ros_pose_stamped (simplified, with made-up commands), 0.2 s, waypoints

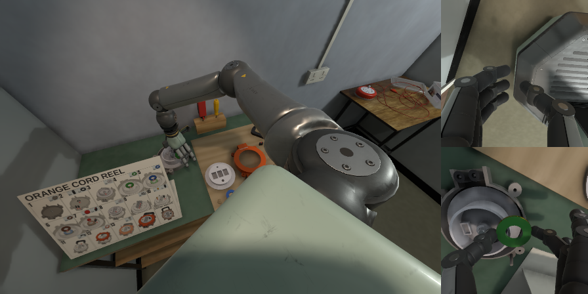R 583 -250 879, -4 0 -100, -100 -8 4, 46, tips 0 -33 145, 23 82 143, 0 30 147, -23 78 145. L 121 284 435, 1 -1 -100, 1 -100 1, 13, tips 0 17 145, 23 -15 147, 0 -15 147, -23 -15 147. Base. Head -46 52. Camera 107 -54 1536, 43 -44 -79, -72 -70 0
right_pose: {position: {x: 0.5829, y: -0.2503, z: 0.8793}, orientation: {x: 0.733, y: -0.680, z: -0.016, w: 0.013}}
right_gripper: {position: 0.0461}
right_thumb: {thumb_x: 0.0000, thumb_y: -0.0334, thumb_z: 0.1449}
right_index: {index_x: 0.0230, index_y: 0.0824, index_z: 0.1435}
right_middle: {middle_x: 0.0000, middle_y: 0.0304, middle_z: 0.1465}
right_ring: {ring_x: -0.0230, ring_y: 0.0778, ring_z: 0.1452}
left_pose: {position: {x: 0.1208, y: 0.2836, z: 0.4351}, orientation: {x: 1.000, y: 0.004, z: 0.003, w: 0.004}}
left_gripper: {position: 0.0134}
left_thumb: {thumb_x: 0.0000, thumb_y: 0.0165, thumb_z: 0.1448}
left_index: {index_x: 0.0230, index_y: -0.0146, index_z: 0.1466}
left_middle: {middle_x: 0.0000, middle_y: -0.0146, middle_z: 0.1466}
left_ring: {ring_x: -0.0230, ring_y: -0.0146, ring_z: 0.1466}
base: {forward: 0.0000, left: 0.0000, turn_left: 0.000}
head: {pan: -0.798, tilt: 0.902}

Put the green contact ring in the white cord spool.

right_pose: {position: {x: 0.6213, y: -0.2384, z: 0.8733}, orientation: {x: 0.734, y: -0.679, z: -0.012, w: 0.011}}
right_gripper: {position: 0.0316}
right_thumb: {thumb_x: 0.0000, thumb_y: -0.0257, thumb_z: 0.1437}
right_index: {index_x: 0.0230, index_y: 0.0828, index_z: 0.1432}
right_middle: {middle_x: 0.0000, middle_y: 0.0187, middle_z: 0.1443}
right_ring: {ring_x: -0.0230, ring_y: 0.0779, ring_z: 0.1445}
left_pose: {position: {x: 0.1206, y: 0.2835, z: 0.4352}, orientation: {x: 1.000, y: 0.004, z: 0.003, w: 0.004}}
left_gripper: {position: 0.0140}
left_thumb: {thumb_x: 0.0000, thumb_y: 0.0169, thumb_z: 0.1449}
left_index: {index_x: 0.0230, index_y: -0.0154, index_z: 0.1466}
left_middle: {middle_x: 0.0000, middle_y: -0.0154, middle_z: 0.1466}
left_ring: {ring_x: -0.0230, ring_y: -0.0154, ring_z: 0.1466}
base: {forward: 0.0002, left: -0.0001, turn_left: 0.000}
